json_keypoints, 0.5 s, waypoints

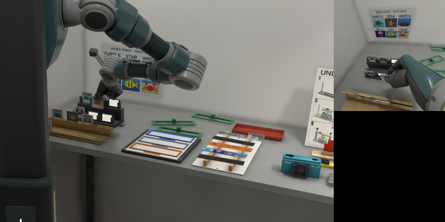R 550 -108 126, 28 55 -79, 87 -50 -4, 0, tips 15 39 124, 17 52 125, 7 45 63, -10 42 56, -22 41 51. Base. Camera -1188 -323 651, 95 -2 -31, -1 -100 4
{"arm": {"points": [516.8, -174.4, 220.3, 541.5, -103.1, 126.5, 558.8, -113.0, 125.6], "thumb": [15.0, 39.5, 123.8], "index": [16.9, 52.2, 125.2], "middle": [6.7, 44.6, 63.3], "ring": [-10.5, 42.1, 56.3], "little": [-22.0, 41.2, 51.3]}, "base": [0.0, 0.0, 0.000]}

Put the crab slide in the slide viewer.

{"arm": {"points": [542.4, -207.4, 196.5, 567.4, -136.2, 102.6, 584.7, -146.2, 101.8], "thumb": [16.0, 50.0, 119.9], "index": [18.6, 41.4, 120.9], "ring": [-10.7, 42.3, 56.2], "little": [-21.3, 40.4, 51.9]}}
